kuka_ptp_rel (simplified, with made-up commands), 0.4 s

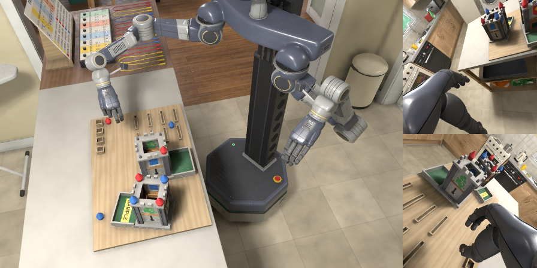R joints 48 88 -86 59 120 -74 -64, 582 -258 162, 0 0 -100, 34 94 0, 37, tips 15 20 125, 23 73 125, 6 73 125, -10 40 66, -21 39 59. L joints -78 -66 147 121 90 -113 5, 275 411 280, 0 0 -100, -100 0 0, 96, tips 15 12 123, 21 -106 124, 4 -106 125, -13 -107 122, -28 -104 102. Torso joints 545. Base. Camera 970 745 1219, -41 -49 -77, -74 67 -3

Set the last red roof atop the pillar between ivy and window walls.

R: PTP_REL {A1 1.97, A2 -3.84, A3 -0.04, A4 -13.08, A5 0.06, A6 -4.52, A7 -13.83}
R: GRIP(37.2)
L: PTP_REL {A1 -0.18, A2 -0.54, A3 0.27, A4 -0.27, A5 0.35, A6 -0.10, A7 0.29}
SET_torso({t1 -2.6})
